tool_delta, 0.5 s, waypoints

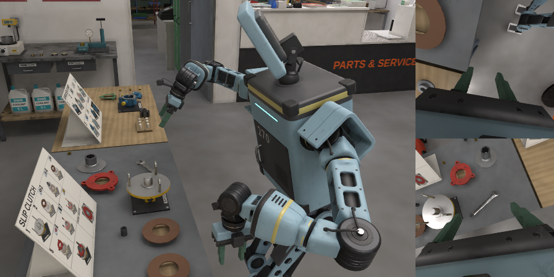R -183 608 1420, -51 86 -6, -12 -1 99, 110. L 85 773 789, 0 100 0, 95 0 31, 50. Base. Camera 855, 1 44 90, 100 -2 0

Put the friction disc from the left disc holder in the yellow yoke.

R499500498500501500500 L500501500501501500500 B588467457
